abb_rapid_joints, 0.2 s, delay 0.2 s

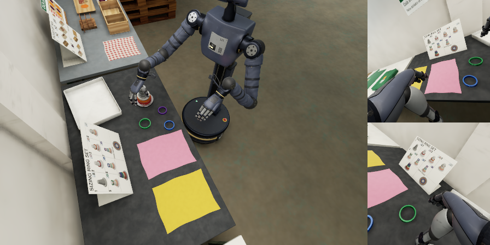R joints 41 21 -23 88 28 -78 32, 663 -182 180, 5 24 -97, 100 -8 3, 92, tips 16 -7 124, 21 99 126, 4 101 125, -13 102 122, -27 98 106. L joints 22 27 -10 130 27 -95 31, 509 200 243, 17 -17 -97, -98 0 -17, 96, tips 15 12 123, 21 -106 124, 4 -106 125, -13 -107 122, -28 -104 102. Torso joints 753. Base. Camera 1117 493 1159, -44 -31 -85, -64 77 5
T_ROB_R: MoveAbsJ [40.8,21.5,-23.4,88.4,28.1,-77.9,31.7], vmax, fine, tool0;
T_ROB_R: g_MoveTo 91.7;
T_ROB_R: Set_thumb [15.5,-7.0,124.3];
T_ROB_R: Set_index [20.7,98.5,126.4];
T_ROB_R: Set_middle [3.8,100.9,125.3];
T_ROB_R: Set_ring [-12.8,102.4,122.0];
T_ROB_R: Set_little [-27.2,97.6,105.7];
T_ROB_L: MoveAbsJ [21.9,26.9,-10.1,130.0,26.5,-94.6,31.2], vmax, fine, tool0;
T_ROB_L: g_MoveTo 96.0;
T_ROB_L: Set_thumb [15.0,12.0,123.1];
T_ROB_L: Set_index [21.1,-105.7,124.2];
T_ROB_L: Set_middle [4.0,-106.2,125.3];
T_ROB_L: Set_ring [-12.5,-106.9,121.6];
T_ROB_L: Set_little [-28.1,-104.4,102.2];
Set_torso [753.4];
Set_base [0.0,0.0,0.0];

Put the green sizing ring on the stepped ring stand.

T_ROB_R: MoveAbsJ [42.7,14.4,-28.0,71.8,24.3,-65.1,27.6], vmax, fine, tool0;
T_ROB_R: g_MoveTo 93.8;
T_ROB_R: Set_thumb [15.2,-8.0,124.2];
T_ROB_R: Set_index [21.1,101.0,125.1];
T_ROB_R: Set_middle [3.7,101.4,125.3];
T_ROB_R: Set_ring [-12.8,102.3,122.0];
T_ROB_R: Set_little [-28.1,100.8,103.6];
T_ROB_L: MoveAbsJ [21.9,26.9,-10.1,130.0,26.6,-94.5,31.2], vmax, fine, tool0;
